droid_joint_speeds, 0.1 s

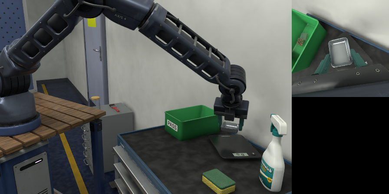R joints -3 53 33 82 4 44 -82, 897 349 93, -10 47 -88, 98 21 0, 62. Camera 1166 -554 473, -57 77 -29, 81 59 0

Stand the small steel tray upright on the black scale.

[0.09, 0.19, 0.08, 0.04, 0.11, -0.30, -0.06, 0.52]
